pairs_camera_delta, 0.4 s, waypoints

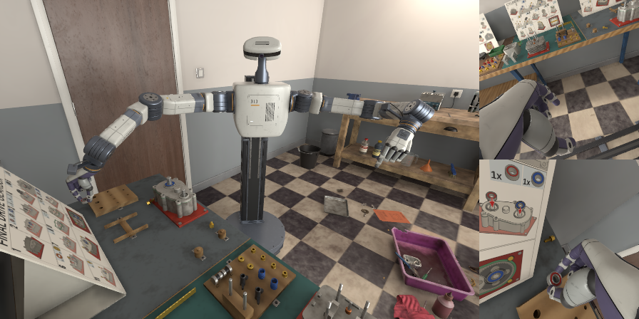R -565 142 822, -1 91 41, -99 -8 14, 12, tips 15 28 125, 15 66 126, 7 44 69, -10 40 61, -21 39 55. L 532 6 861, -27 79 55, 57 -33 75, 41, tips 15 -8 124, 15 -85 126, 7 -44 74, -10 -40 66, -22 -39 60. Base. Camera 1379, 1 -91 -41

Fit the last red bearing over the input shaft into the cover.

R: position x=+90 y=-33 z=-17 rotation rx=+0.1 ry=-27.0 rz=-12.7 grip=-12 thumb thumb_x=+0 thumb_y=+8 thumb_z=-2 index index_x=+1 index_y=-8 index_z=-2 middle middle_x=+0 middle_y=+0 middle_z=-2 ring ring_x=+0 ring_y=+1 ring_z=-1 little little_x=+0 little_y=+1 little_z=-1 | L: position x=+0 y=+0 z=+0 grip=+1 thumb thumb_x=+0 thumb_y=+0 thumb_z=+0 index index_x=+0 index_y=+0 index_z=+0 middle middle_x=+0 middle_y=+0 middle_z=+0 ring ring_x=+0 ring_y=+0 ring_z=+0 little little_x=+0 little_y=+0 little_z=+0 | base forward=+0 left=+0 turn_left=+0.0
